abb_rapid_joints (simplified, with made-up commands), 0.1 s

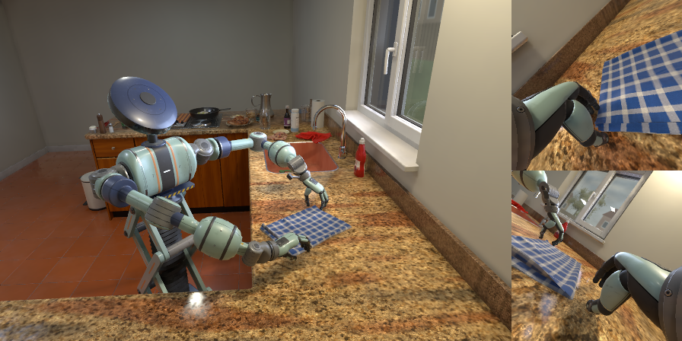R joints 92 -3 -132 40 42 40 69, 693 153 44, 16 59 -79, 19 77 61, 36, tips 15 22 124, 21 73 125, 4 72 125, -12 73 121. L joints 48 84 -53 104 61 -56 42, 525 513 19, 0 0 -100, -96 -27 0, 49, tips 15 -15 125, 21 -80 126, 4 -79 125, -13 -78 122. Torso joints 387. Camera 1242 -621 771, -64 66 -39, 73 68 -3
T_ROB_R: MoveAbsJ [91.6,-2.7,-132.4,39.7,41.6,40.0,68.9], v10, fine, tool0;
T_ROB_R: g_MoveTo 35.9;
T_ROB_R: Set_thumb [14.8,21.5,124.2];
T_ROB_R: Set_index [21.2,72.6,125.3];
T_ROB_R: Set_middle [4.0,72.2,125.1];
T_ROB_R: Set_ring [-12.4,72.6,121.5];
T_ROB_L: MoveAbsJ [47.9,84.2,-52.6,103.8,60.7,-56.1,42.4], v10, fine, tool0;
T_ROB_L: g_MoveTo 49.3;
T_ROB_L: Set_thumb [14.9,-15.1,124.6];
T_ROB_L: Set_index [21.2,-80.0,125.5];
T_ROB_L: Set_middle [4.0,-78.9,125.3];
T_ROB_L: Set_ring [-12.6,-77.9,121.9];
Set_torso [387.3];

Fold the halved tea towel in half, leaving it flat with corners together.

T_ROB_R: g_MoveTo 36.1;
T_ROB_R: Set_thumb [14.9,21.3,124.2];
T_ROB_L: MoveAbsJ [47.9,84.7,-52.5,104.4,60.9,-56.1,42.5], v30, fine, tool0;
T_ROB_L: g_MoveTo 50.3;
T_ROB_L: Set_thumb [15.0,-14.3,124.6];
T_ROB_L: Set_index [21.2,-79.9,125.8];
T_ROB_L: Set_middle [4.1,-79.4,126.0];
T_ROB_L: Set_ring [-12.6,-80.3,121.7];
